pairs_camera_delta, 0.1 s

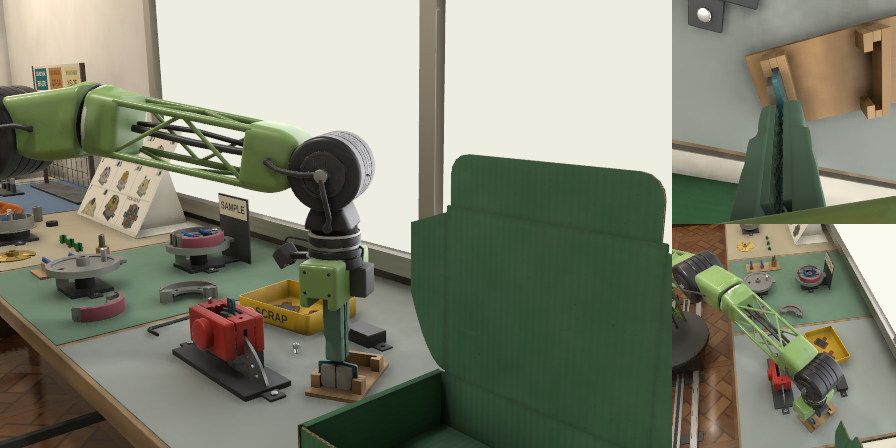R 2 172 869, 2 98 21, 38 -20 90, 3. Base. Camera 395, -2 -98 -21

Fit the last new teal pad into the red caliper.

position x=+0 y=-12 z=-3 grip=-3 | base forward=+0 left=+0 turn_left=+0.0
